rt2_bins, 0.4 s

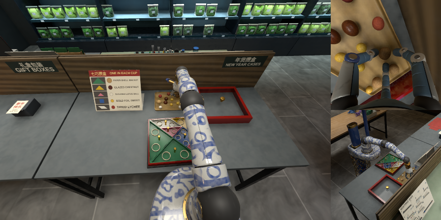R 786 14 45, 31 -1 -95, 47 -87 16, 38, tips 0 -27 147, 24 13 147, -23 13 147. Base. Camera 18 147 750, 65 -3 -76, -5 -100 0

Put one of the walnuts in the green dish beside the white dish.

0 128 128 118 128 129 129 187 128 128 128 128 128 128 128 128 128 128 128 128
